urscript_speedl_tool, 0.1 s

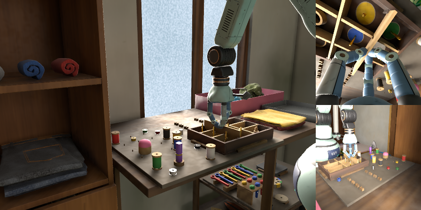R 226 287 898, 2 100 0, -84 2 -55, 0, tips 0 -11 146, 5 4 145, -4 4 146. Base. Camera 366, 0 23 97, 100 2 0

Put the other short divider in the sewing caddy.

speedl(in_tool([0.001, 0.000, 0.021, 0.00, 0.00, 0.00]), a=5)
rq_move(203)
set_thumb([0.000, 0.000, 0.000])
set_index([0.000, 0.000, 0.000])
set_middle([0.000, 0.000, 0.000])
set_base([0.000, 0.000, 0.00])
